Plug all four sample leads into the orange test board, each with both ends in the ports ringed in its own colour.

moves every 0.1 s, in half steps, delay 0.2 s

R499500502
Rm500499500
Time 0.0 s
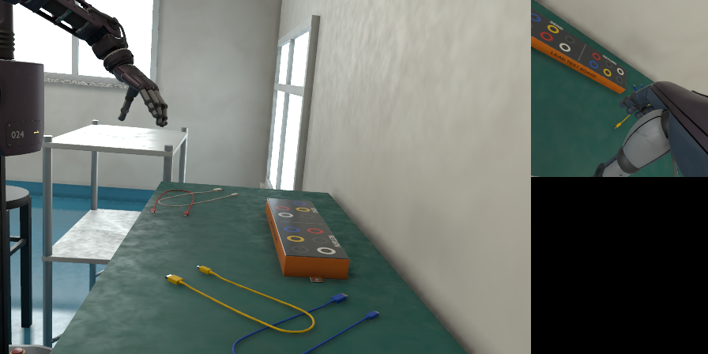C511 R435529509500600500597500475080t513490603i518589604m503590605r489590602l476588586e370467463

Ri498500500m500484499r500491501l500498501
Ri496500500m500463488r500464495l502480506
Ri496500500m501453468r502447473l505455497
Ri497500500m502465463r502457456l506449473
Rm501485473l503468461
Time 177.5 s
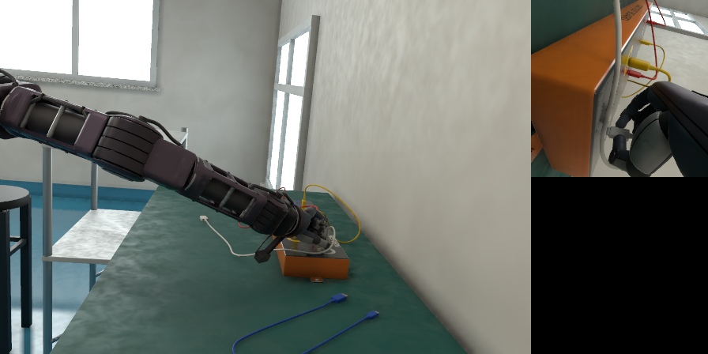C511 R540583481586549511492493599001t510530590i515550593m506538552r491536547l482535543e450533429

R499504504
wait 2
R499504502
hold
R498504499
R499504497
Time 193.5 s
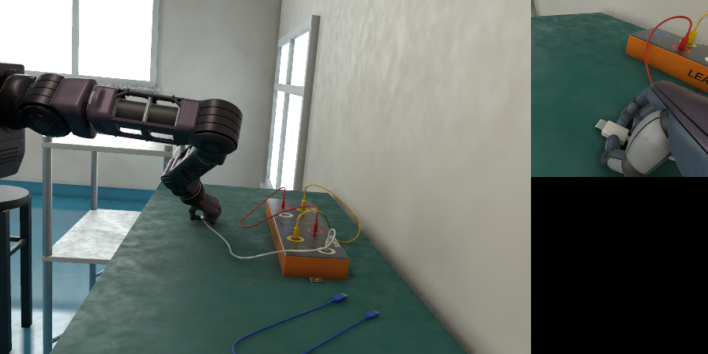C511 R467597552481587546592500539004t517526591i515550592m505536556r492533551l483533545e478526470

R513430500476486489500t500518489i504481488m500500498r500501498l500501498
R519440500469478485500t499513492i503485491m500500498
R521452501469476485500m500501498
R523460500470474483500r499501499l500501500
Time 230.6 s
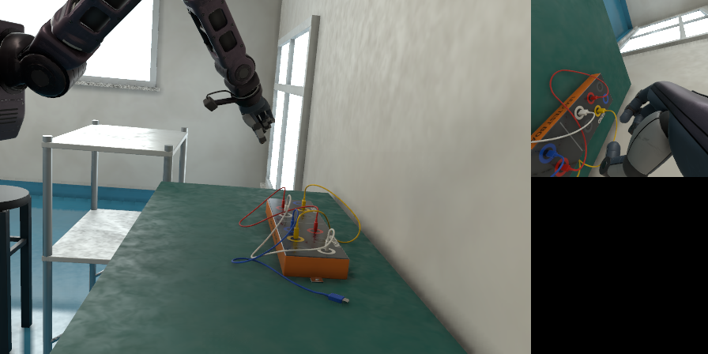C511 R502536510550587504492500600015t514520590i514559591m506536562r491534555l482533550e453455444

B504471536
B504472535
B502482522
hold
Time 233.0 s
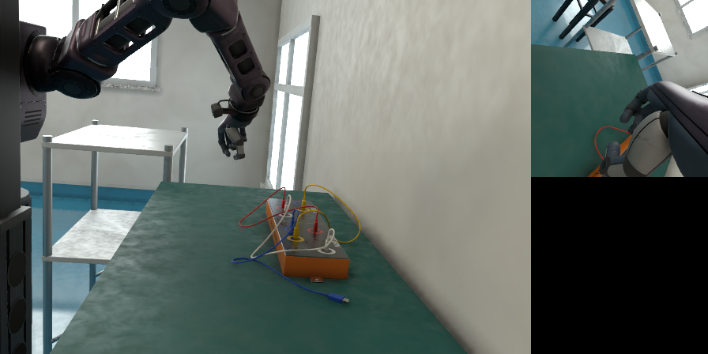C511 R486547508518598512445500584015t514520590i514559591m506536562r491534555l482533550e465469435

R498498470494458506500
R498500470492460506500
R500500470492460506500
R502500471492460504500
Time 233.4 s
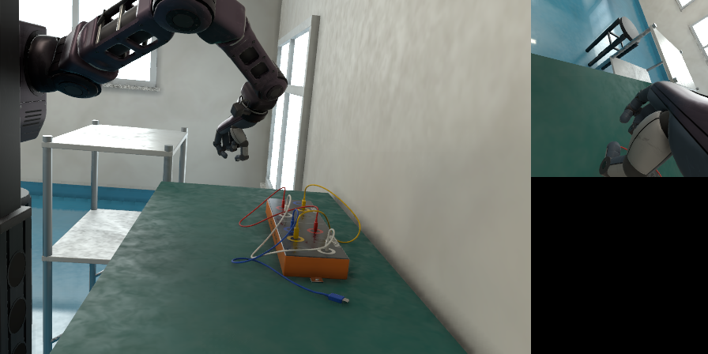C511 R485546500509599512422500562015t514520590i514559591m506536562r491534555l482533550e468475433

R502500471492458504500
R503498469492458504500e515494524
R504498470490458503500e514478537
R504500470491458501500e512468545
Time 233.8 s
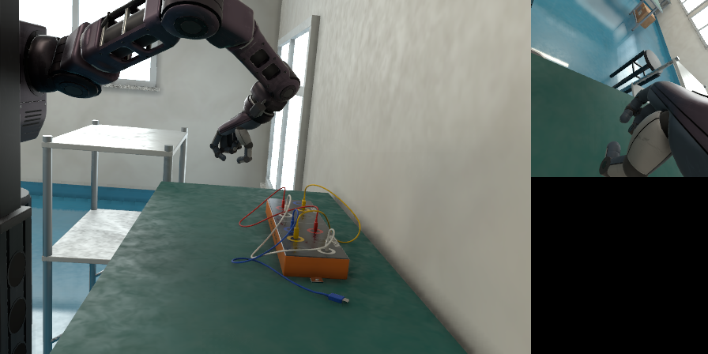C511 R486546493503600509407500537015t514520590i514559591m506536562r491534555l482533550e470476437

R504500472491458501500e510464548
R506500470491458501500e509464552
R506500470491460501500e507468551
R507500469492460499500e505470551
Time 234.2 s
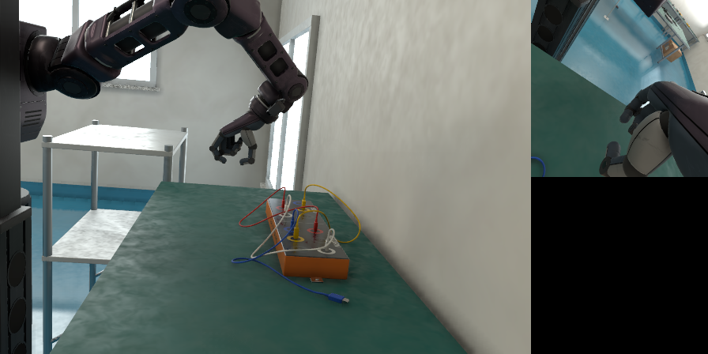C511 R487546488501600504401500513015t514520590i514559591m506536562r491534555l482533550e472471443

R507500469492458499500e503470552
R509500469490458499500e502470554
R511502470491458497500e500472553
R511502468491458497500e498472552
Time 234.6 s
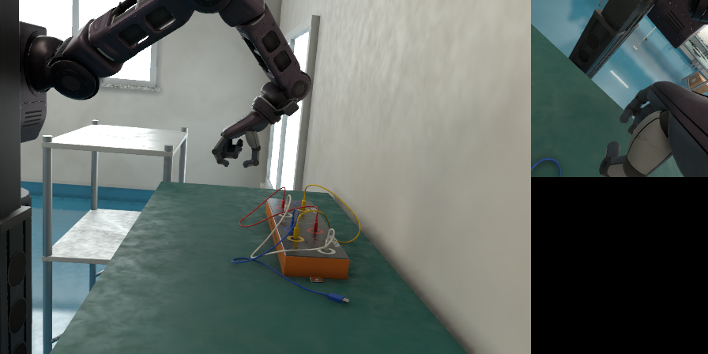C511 R489547480500600498402500481015t514520590i514559591m506536562r491534555l482533550e472462455

R511504468492460497500e496474554
R511504468492460497500e495476556
R514504467491458495500e493478557
R516504467492458493500e493482549
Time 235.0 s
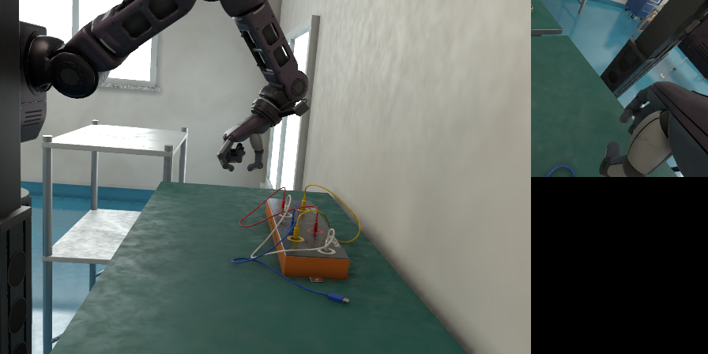C511 R492547474503600494410500457015t514520590i514559591m506536562r491534555l482533550e472458463

R516506466492458493500e495488532
R519508464492460493500
R522510463492460493500
R527512461491460490500
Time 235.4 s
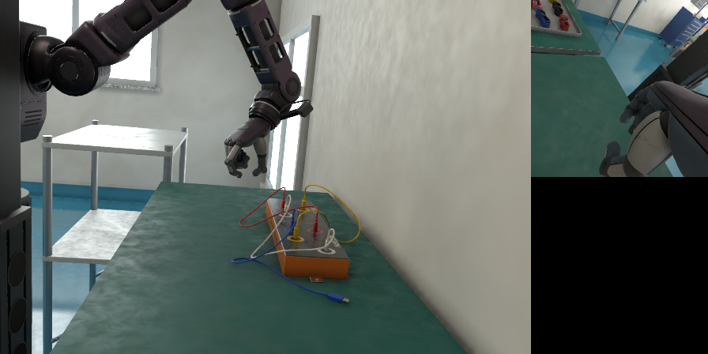C511 R496549467509599490425500433015t514520590i514559591m506536562r491534555l482533550e470454472

R532516458491460488500
R544526454490470486500
R557540448489480483500
R571556451488492479500
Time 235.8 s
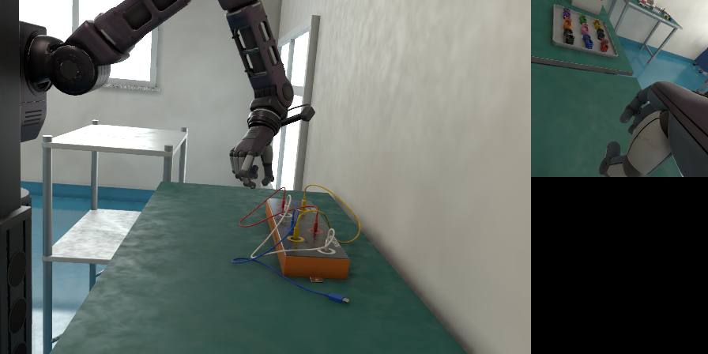C511 R503553458520597488448500415015t514520590i514559591m506536562r491534555l482533550e471455475

R581568459487498476500
R581578474488500479500
R577588487488500479500
R570594499490500481500
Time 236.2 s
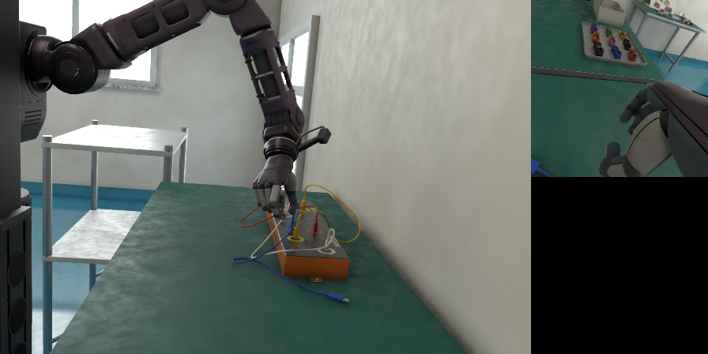C511 R517563450532593482451500413015t514520590i514559591m506536562r491534555l482533550e477464477

R563598508491500482500
R545592512494502487500
R528580510
R511548506
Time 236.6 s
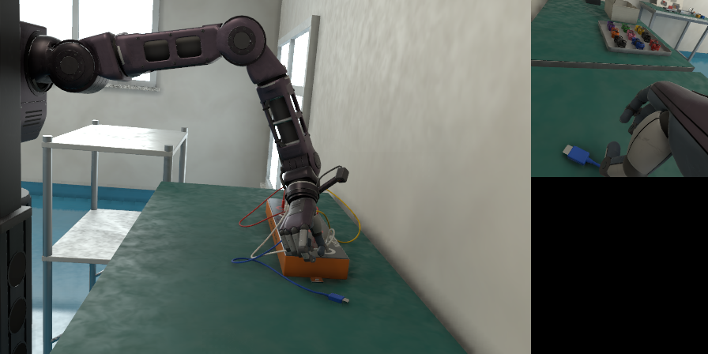C511 R531581449542588477452500412015t514520590i514559591m506536562r491534555l482533550e486486480

hold
hold
hold
R499498502
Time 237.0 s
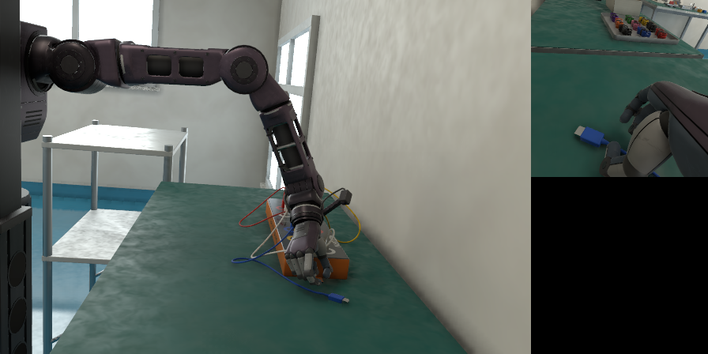C511 R534590450543587475451500413015t514520590i514559591m506536562r491534555l482533550e488498480

R507506498
R520516492
R528524487501500498500
R526526486
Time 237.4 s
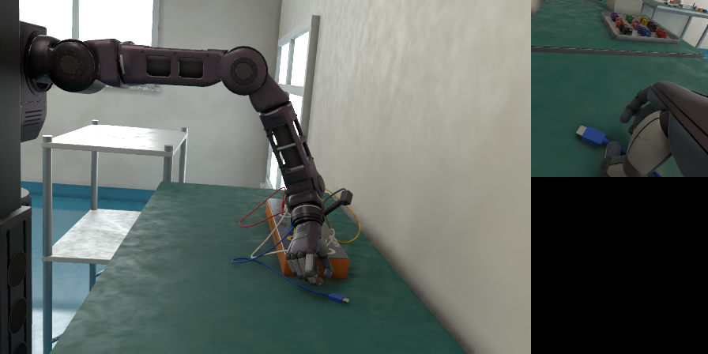C511 R535591450543587476451500413015t514520590i514559591m506536562r491534555l482533550e489498480

R519524490
R510518495
R504512499
R500506500
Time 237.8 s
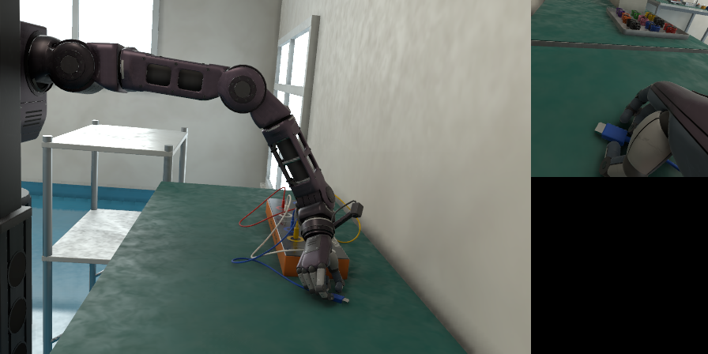C511 R540596447544587476451501413015t514520590i514559591m506536562r491534555l482533550e489508479

hold
hold
Rt500505500i500496500
hold
Ri500496500
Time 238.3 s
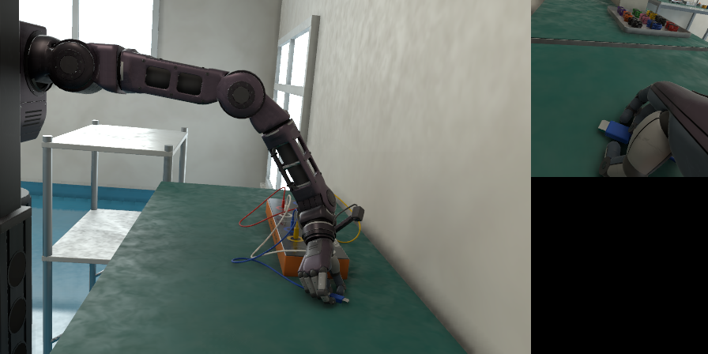C511 R541597447544587476451501413015t514520590i514559591m506536562r491534555l482533550e489510479

Ri500496500
Ri500496500
Rt500498500i501496500
Rt500497500i501496500
